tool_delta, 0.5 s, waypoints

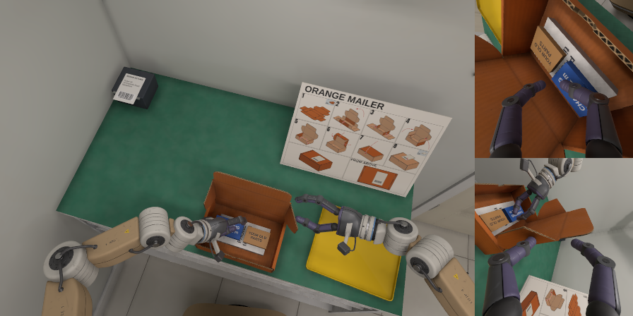R 164 871 245, -91 26 34, -10 -91 41, 58, tips 0 -38 146, 0 37 146. L 1 1036 243, 60 76 26, -69 65 -31, 22, tips 0 18 144, 0 -21 147. Base. Camera 1896, 0 91 41, 100 0 0

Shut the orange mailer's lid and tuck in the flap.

R498520542503505512499t500502499i500500500 L501509508499500500533t500533505i500500500 B500500500
